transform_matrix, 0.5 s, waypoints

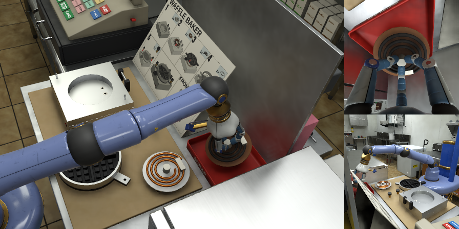R 770 -110 97, 35 -6 -94, 76 60 25, 15, tips 0 -16 145, 13 8 145, -13 7 145. Base. Camera 256 -578 938, 37 56 -74, 88 -46 8
matrix: -0.546 0.762 0.349 0.770 0.798 0.599 -0.058 -0.110 -0.253 0.247 -0.935 0.097; gripper: 0.015; thumb: 0.000 -0.016 0.145; index: 0.013 0.008 0.145; middle: -0.013 0.007 0.145
base: 0.000 0.000 0.000

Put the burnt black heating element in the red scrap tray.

matrix: -0.546 0.761 0.350 0.771 0.799 0.599 -0.058 -0.109 -0.254 0.248 -0.935 0.070; gripper: 0.026; thumb: 0.000 0.013 0.126; index: -0.022 -0.013 0.113; middle: 0.022 -0.013 0.114
